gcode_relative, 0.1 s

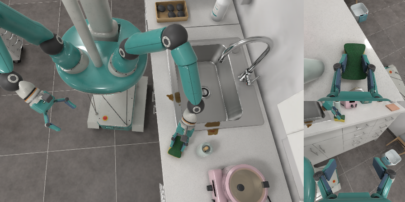R 453 -5 1126, 35 67 -65, 93 -31 18, 96. L 500 458 943, 62 -21 -76, -32 -95 0, 41. Camera 646 341 1920, -35 -2 -94, -7 100 1

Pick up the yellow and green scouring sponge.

T2 G91 G1 X0.0 Y0.0 Z0.0 A0.0 B0.0 C0.0 S38.0
